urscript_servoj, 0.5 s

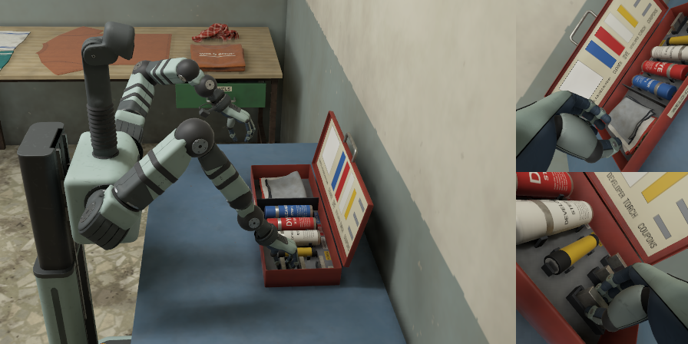R joints 138 -11 14 113 11 13 12, 525 -99 33, 1 -3 -100, 100 6 1, 7, tips 12 27 104, 18 47 105, 3 46 105, -11 47 101. L joints 161 74 55 129 74 -6 -44, 426 299 225, 9 -2 -100, -98 17 -9, 23, tips 13 -21 104, 18 -57 105, 3 -57 105, -11 -57 103. Torso joints 660. Base. Camera 317 -1406 1132, 8 85 -52, 100 -8 3
servoj([2.4004, -0.1911, 0.2395, 1.9685, 0.1911, 0.2242, 0.2045]) # right
rq_move(232) # right
set_thumb([0.012, 0.027, 0.104]) # right
set_index([0.018, 0.047, 0.105]) # right
set_middle([0.003, 0.046, 0.105]) # right
set_ring([-0.011, 0.047, 0.101]) # right
servoj([2.8091, 1.2883, 0.9617, 2.2517, 1.2974, -0.1003, -0.7704]) # left
rq_move(183) # left
set_thumb([0.013, -0.021, 0.104]) # left
set_index([0.018, -0.057, 0.105]) # left
set_middle([0.003, -0.057, 0.105]) # left
set_ring([-0.011, -0.057, 0.103]) # left
set_torso([0.660])
set_base([0.000, 0.000, 0.0000])

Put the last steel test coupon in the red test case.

servoj([2.4053, -0.1915, 0.2417, 1.9774, 0.1922, 0.2289, 0.2069]) # right
rq_move(211) # right
set_thumb([0.012, 0.023, 0.104]) # right
set_index([0.017, 0.051, 0.105]) # right
set_middle([0.003, 0.050, 0.106]) # right
set_ring([-0.011, 0.051, 0.101]) # right
servoj([2.8104, 1.2891, 0.9621, 2.2529, 1.2984, -0.1007, -0.7699]) # left
rq_move(182) # left
set_thumb([0.013, -0.022, 0.104]) # left
set_ring([-0.011, -0.058, 0.103]) # left
set_base([0.000, 0.000, 0.0001])
